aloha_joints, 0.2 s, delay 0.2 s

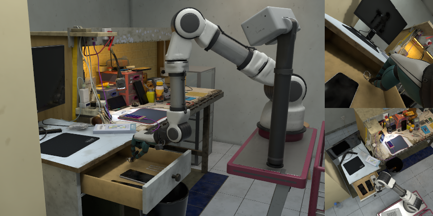R joints -30 53 5 129 43 -69 -6, 786 105 8, 46 -11 -88, 88 -8 47, 0, tips 15 36 124, 16 55 125, 7 44 63, -10 43 56. Camera 117 1158 505, 45 -86 -24, -89 -46 0
[-0.532, 0.919, 0.085, 2.260, 0.748, -1.211, -0.097, 0.00, 0.015, 0.036, 0.124, 0.016, 0.055, 0.125, 0.007, 0.044, 0.063, -0.010, 0.043, 0.056]

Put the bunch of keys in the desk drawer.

[-0.529, 0.975, 0.078, 2.222, 0.732, -1.222, -0.081, 0.00, 0.016, 0.044, 0.121, 0.017, 0.048, 0.123, 0.007, 0.044, 0.063, -0.010, 0.042, 0.056]
